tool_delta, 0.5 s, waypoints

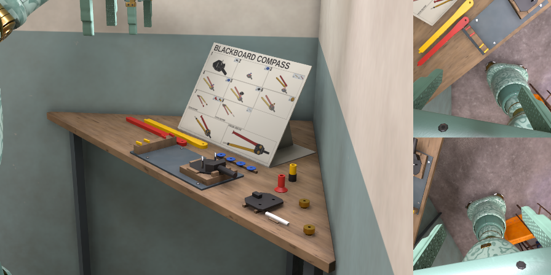R -215 217 1283, 0 100 0, -24 0 -97, 110. L -178 293 1706, 0 100 0, -24 0 -97, 110. Base. Camera 662, 0 34 94, 100 0 0

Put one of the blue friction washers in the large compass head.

R501501500 L501500500 B543462527
